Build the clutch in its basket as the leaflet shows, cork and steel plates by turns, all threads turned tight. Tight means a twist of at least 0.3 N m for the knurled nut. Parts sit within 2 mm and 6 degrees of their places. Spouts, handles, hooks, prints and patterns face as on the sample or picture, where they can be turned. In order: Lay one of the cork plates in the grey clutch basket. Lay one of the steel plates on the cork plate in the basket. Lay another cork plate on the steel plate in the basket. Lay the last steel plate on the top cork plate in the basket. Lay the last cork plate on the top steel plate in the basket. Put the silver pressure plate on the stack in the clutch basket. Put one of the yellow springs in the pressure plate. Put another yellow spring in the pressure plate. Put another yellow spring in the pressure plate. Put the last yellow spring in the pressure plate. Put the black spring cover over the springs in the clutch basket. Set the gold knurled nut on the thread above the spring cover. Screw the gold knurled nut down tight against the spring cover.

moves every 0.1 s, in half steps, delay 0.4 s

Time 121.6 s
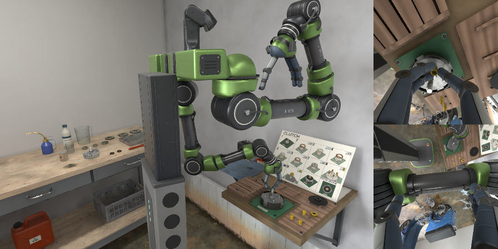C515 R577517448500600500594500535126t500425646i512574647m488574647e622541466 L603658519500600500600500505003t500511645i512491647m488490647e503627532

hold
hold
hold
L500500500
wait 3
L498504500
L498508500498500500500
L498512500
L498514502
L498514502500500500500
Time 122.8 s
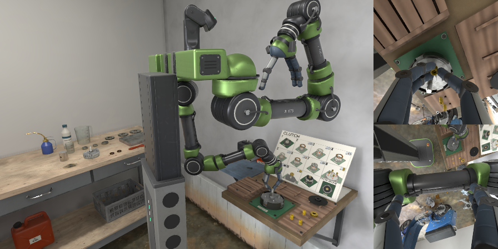C515 R577517448500600500594500535126t500425646i512574647m488574647e622541466 L604659519500600500600500505003t500511645i512491647m488490647e504627532

L498514500
hold
Lt500498499m500502499
L498500500t500499500i500501500m500501500
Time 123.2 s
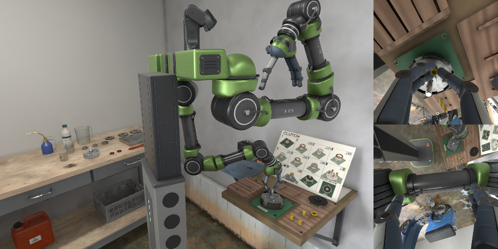C515 R577517448500600500594500535126t500425646i512574647m488574647e622541466 L604661519500600499600500505003t500511645i512491647m488490647e503627533

Lt500501500i500499500m500499500
Lt500502500i500498500m500498500
Lt500504500i500496500m500496500
Lt500505500i500495500m500495500
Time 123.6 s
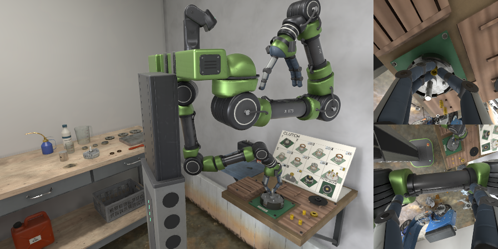C515 R577517448500600500594500535126t500425646i512574647m488574647e622541466 L604662519500600500600500505004t500511645i512491647m488489647e503627533

Lt500509500i500489500m500491500
Li500491500m500493500
hold
hold
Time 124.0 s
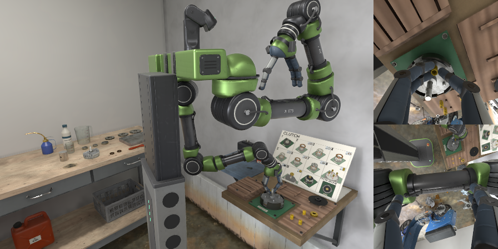C515 R577517448500600500594500535126t500425646i512574647m488574647e622541466 L604662519500600500600500505011t500515646i512488647m488486647e503627533

hold
hold
L498482500
L498464498
L501434488
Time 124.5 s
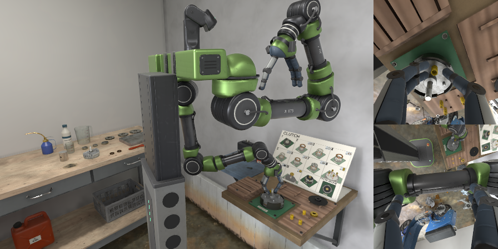C515 R577517448500600500594500535126t500425646i512574647m488574647e622541466 L603662519500600500600500505026t500522646i512479647m488479647e503627533

L507420473500502500500
L518432438500504502500
L528460403500508502500t500495500i500505500m500505500
L535486377500510504500t500497499i500503499m500503499
L538498368500510502500t500497499i500503499m500503499
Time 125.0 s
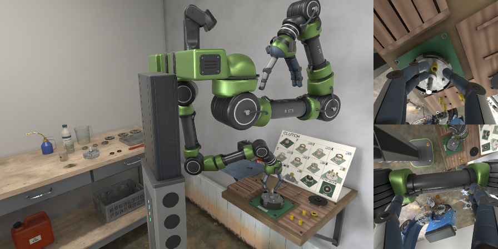C515 R577517448500600500594500535126t500425646i512574647m488574647e622541466 L604656518500600500600500505026t500522646i512479647m488479647e506626532

L538508368500510502500
L535522375500510502500t500498500i500502500m500502500
L528548403t500498500
L518570432500506500500
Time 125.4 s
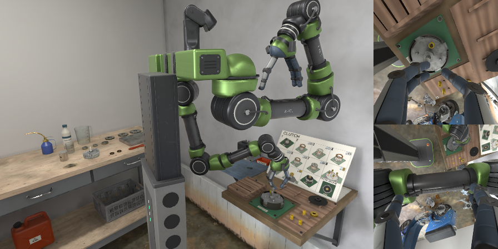C515 R577517448500600500594500535126t500425646i512574647m488574647e622541466 L609649503499600500600501501020t500519645i512482646m488482646e516624527

L508576465t500501500i500500501m500500501
L502562486t500499500i500501500m500501500
L498538498
Li500502499
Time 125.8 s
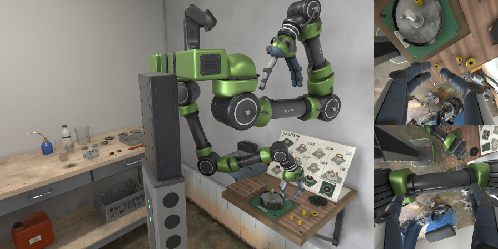C515 R577517447500600500594500535126t500425646i512574647m488574647e622541466 L615654484497600500600503496016t500517645i512484646m488484646e523621520

Lt500501501i500500501m500499500
L498500500i500500501m500500501
hold
hold
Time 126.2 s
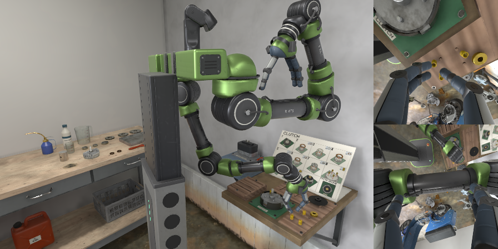C515 R577517448500600500594500535126t500425646i512574647m488574647e622541466 L615664481497600501600503495015t500516645i512484646m488484646e523622520

Lt500499500
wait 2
L496506502
L496516502
L494524501
L496528502
L496526502
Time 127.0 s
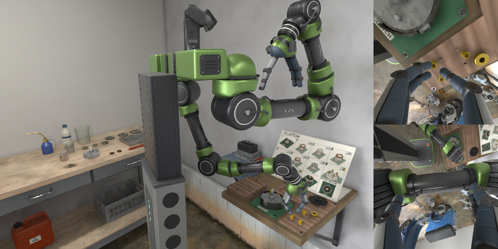C515 R577517448500600500594500535126t500425646i512574647m488574647e622541466 L615664481498600500600502495015t500516646i512484647m488484647e522622520

L498522500
L496514502
hold
hold
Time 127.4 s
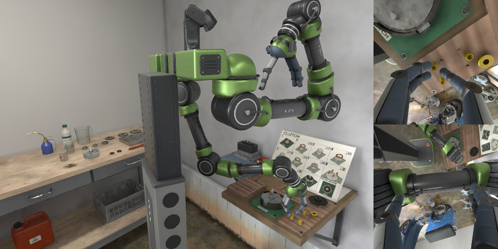C515 R577517448500600500594500535126t500425646i512574647m488574647e622541466 L615668481498600500600502494015t500516646i512484647m488484647e522622520

L498500500t500495500i500506500m500506500
hold
Lt500494500i500507499m500507499
Lt500494500i500507499m500507499
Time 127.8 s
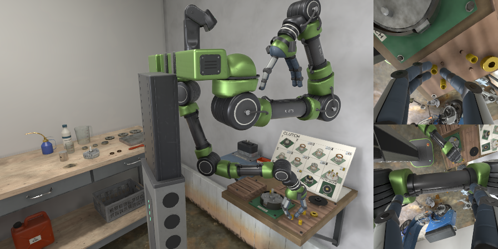C515 R577517448500600500594500535126t500425646i512574647m488574647e622541466 L615671481498600500600502495015t500516646i512484647m488484647e521622520

Lt500498499i500502499m500502499
Lt500497498i500502499m500503499
L498498502
hold
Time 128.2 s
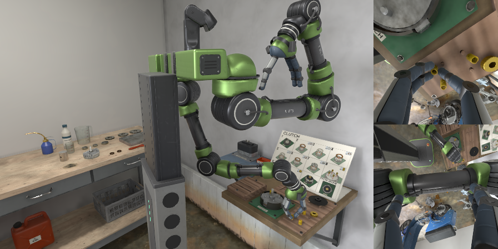C515 R577517448500600500594500535126t500425646i512574647m488574647e622541466 L615671481498600500600502495006t500512646i512489647m488490647e521622520

hold
hold
L498482500
L498460500
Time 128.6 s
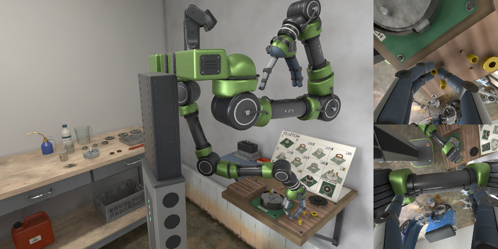C515 R577517448500600500594500535126t500425646i512574647m488574647e622541466 L615671481498600500600502495003t500511645i512491647m488491647e521622520

L498422502
L493396507498498500500
L478386530498494500500
L461396558500490498500
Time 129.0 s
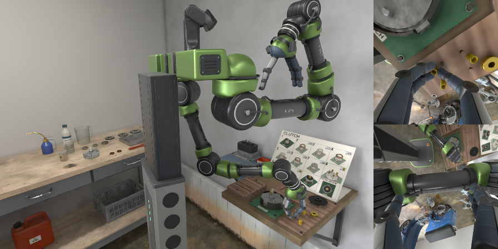C515 R577517448500600500594500535126t500425646i512574647m488574647e622541466 L615669481498600500600502495003t500511645i512491647m488491647e522622520

L441430590500486498500
L429466606500484498500
L434512597500484498500
L449546574500488498500
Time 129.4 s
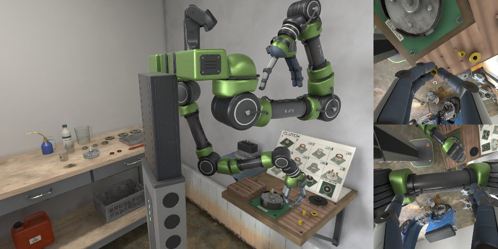C515 R577517448500600500594500535126t500425646i512574647m488574647e622541466 L614654483498600499600502496003t500511645i512491647m488491647e522622520

L471562543502492500500
L485558520
L495538505
hold
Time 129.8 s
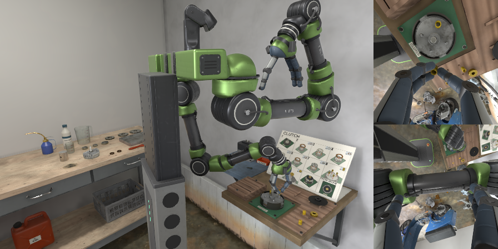C515 R576517448500600500594500535126t500425646i512574647m488574647e622541465 L602650500500600499600500506003t500511645i512491647m488491647e509626528

hold
hold
L498500500
hold
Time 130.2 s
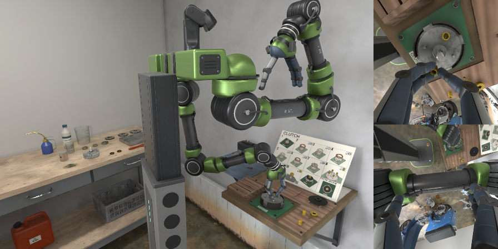C515 R577517448500600500594500535126t500425646i512574647m488574647e622541466 L601658502500600500600500507003t500511645i512491647m488491647e506626530

hold
hold
hold
L496504502
L496508503500502498500
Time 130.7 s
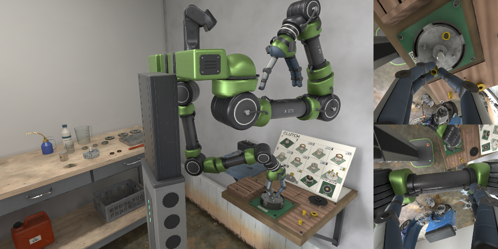C515 R577517448500600500594500535126t500425646i512574647m488574647e622541466 L601658502500600500600500507003t500511645i512491647m488491647e505626530

L496514503
L498516502
L498516502
L498514500
hold
Lt500498499
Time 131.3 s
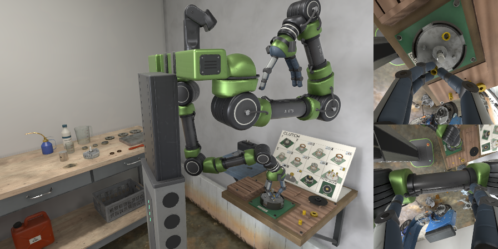C515 R577517448500600500594500535126t500425646i512574647m488574647e622541466 L601660503500600500600500506003t500511645i512491647m488491647e504626530

Lt500501499i500499499m500499499
Lt500507500i500493500m500493500
Lt500510501i500489500m500489500
L498500502t500509501i500489500m500490500
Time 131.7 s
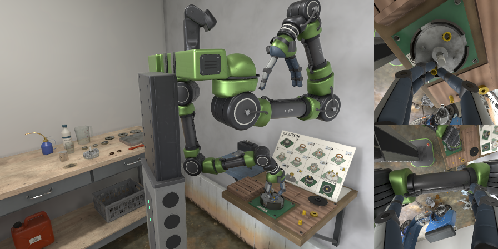C515 R577517448500600500594500535126t500425646i512574647m488574647e622541466 L601662503500600500600500506003t500511645i512491647m488491647e504627530

Lt500505500i500494500
hold
hold
hold
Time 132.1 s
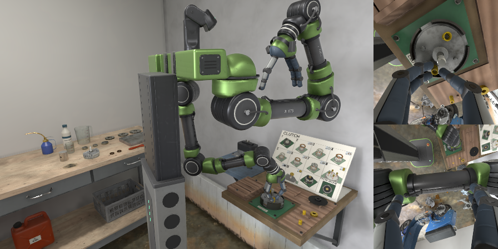C515 R577517448500600500594500535126t500425646i512574647m488574647e622541466 L601662503500600500600500506015t500517645i512485647m488485647e504627530

hold
L498484500
L498466498500498500500
L504436497500494500500
L513420492500490500500
L530432485500478500500
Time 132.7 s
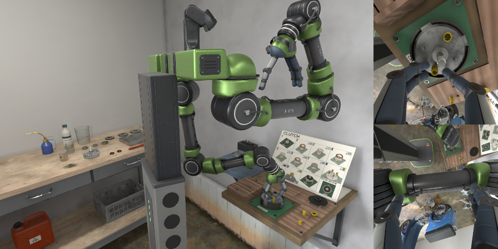C515 R577517448500600500594500535126t500425646i512574647m488574647e622541466 L601662503500600500600500506025t500522645i512480647m488479647e504627531

L547458477500466502500t500496500i500504500m500505500
L560482471500456502500t500495500i500505500
L564494469500452502500t500499500i500501500m500501500
L564498467500452500500t500497499i500502499m500502499
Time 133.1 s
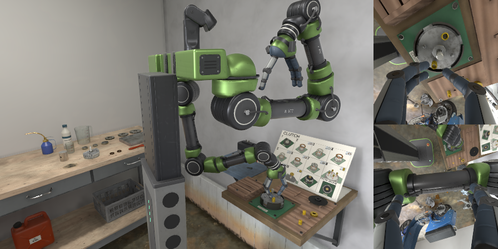C515 R577517448500600500594500535126t500425646i512574647m488574647e622541466 L602653502501600500599500510025t500522645i512480647m488479647e509626528

L564498469500452500500t500499500i500501500m500501500
L564498469500454500500t500497499i500502499m500503499
L564500469500454500500i500502500
L564510469500454500500
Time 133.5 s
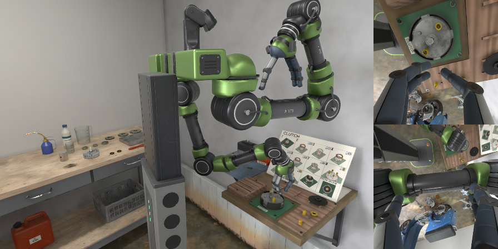C515 R577517448500600500594500535126t500425646i512574647m488574647e622541466 L612649498499600500594501533019t500519645i512483647m488482647e522622522

L562524471498454500500
L553550474498460500500
L541570481500468500500
L522572488500480500500
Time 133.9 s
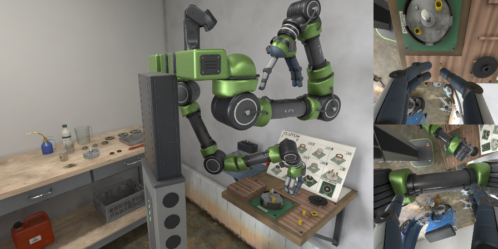C515 R577517448500600500594500535126t500425646i512574647m488574647e622541466 L623650492499600499582501557014t500516644i512485646m488485646e534616516

L509560495
L500536500
hold
hold
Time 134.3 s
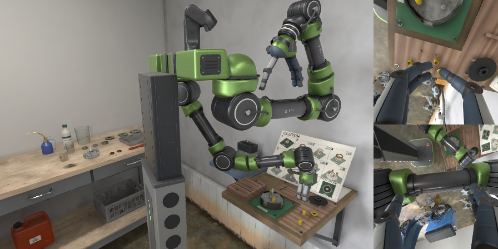C515 R577517448500600500594500535126t500425646i512574647m488574647e622541466 L631656488498600499568502573013t500516644i512485646m488485646e542611512

hold
hold
hold
hold
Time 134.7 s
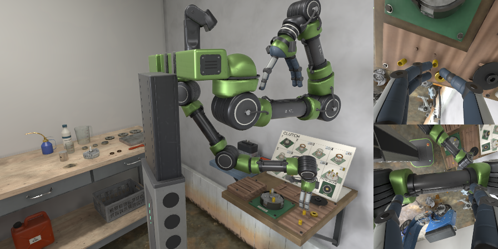C515 R577517448500600500594500535126t500425646i512574647m488574647e622541466 L633664488499600499565502576013t500516644i512485646m488485646e543610511

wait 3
L496506502
L496514503500502500500
L495524505
L495526505
L498526504
L498522502
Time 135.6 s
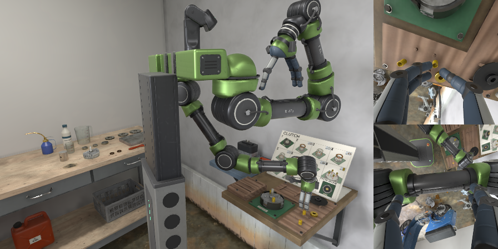C515 R577517448500600500594500535126t500425646i512574647m488574647e622541466 L632665488499600498565502576013t500516644i512485646m488485646e543611512

hold
hold
hold
Lt500499501i500502500m500501501
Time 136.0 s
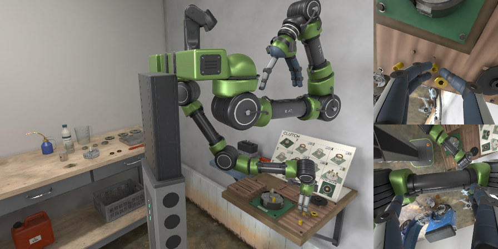C515 R577517448500600500594500535126t500425646i512574647m488574647e622541466 L632670488498600499566502575013t500516644i512485646m488485646e543611512

Lt500498501i500504500m500503501
Lt500497501m500503501
Lt500496500i500504500m500505500
Lt500495500i500504500m500505500
Lt500495500i500504500m500505500
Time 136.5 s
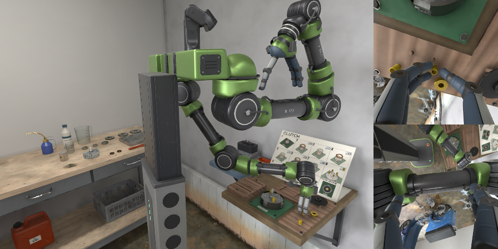C515 R577517448500600500594500535126t500425646i512574647m488574647e622541466 L632671488499600499566502575012t500515645i512486646m488485646e543611512

Lt500499500i500501500m500501500
Lt500498498i500501499m500502498
Lt500498498
Lt500496499i500503499m500504499
